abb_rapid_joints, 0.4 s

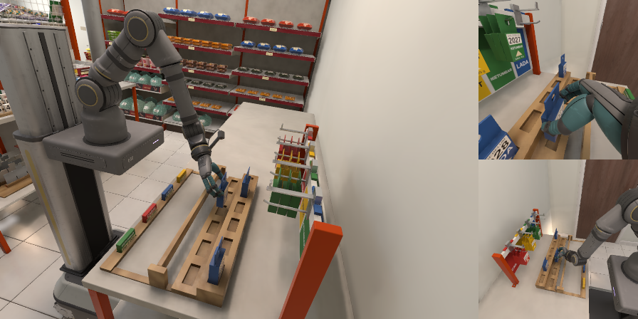R joints -4 34 3 126 67 -47 36, 512 -69 887, 71 0 -71, 0 -100 0, 45, tips 13 10 105, 17 68 105, 3 68 105. Torso joints 574. Base. Camera 650 -632 1313, -15 86 -48, 97 23 11
MoveAbsJ [-3.7,34.3,3.0,126.1,66.9,-47.0,36.2], vmax, fine, tool0;
g_MoveTo 45.1;
Set_thumb [12.9,10.5,104.6];
Set_index [17.4,68.0,105.1];
Set_middle [3.1,68.3,105.2];
Set_torso [574.2];
Set_base [0.0,0.0,0.0];

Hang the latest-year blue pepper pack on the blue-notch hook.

MoveAbsJ [-1.8,17.1,2.1,127.1,81.2,-40.6,14.7], vmax, fine, tool0;
g_MoveTo 30.3;
Set_thumb [13.0,21.3,103.4];
Set_index [17.1,61.1,104.4];
Set_middle [3.3,64.5,105.0];
Set_base [0.0,-0.1,0.0];
